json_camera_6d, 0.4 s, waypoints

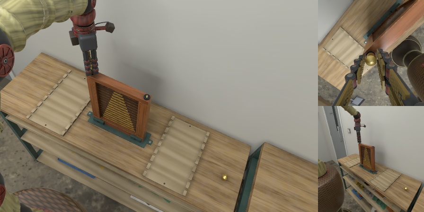R -250 -143 943, -12 55 83, 39 79 -47, 28. Base. Camera 1103, 12 -55 -83
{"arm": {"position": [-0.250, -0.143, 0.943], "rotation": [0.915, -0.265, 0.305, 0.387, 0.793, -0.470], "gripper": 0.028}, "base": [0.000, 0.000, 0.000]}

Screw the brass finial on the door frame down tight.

{"arm": {"position": [-0.250, -0.144, 0.943], "rotation": [0.915, -0.263, 0.305, 0.385, 0.794, -0.470], "gripper": 0.014}, "base": [0.000, 0.000, 0.000]}
